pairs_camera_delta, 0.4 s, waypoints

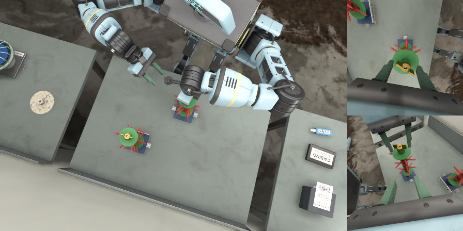R -67 -158 916, 60 51 62, -53 83 -18, 46. L 60 -76 916, 0 21 98, 50 -85 18, 61. Camera 1960, 0 -20 -98

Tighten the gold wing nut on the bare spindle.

R: position x=+0 y=+0 z=+0 | L: position x=+0 y=+0 z=-1 rotation rx=+0.0 ry=-5.0 rz=-23.9 grip=-40
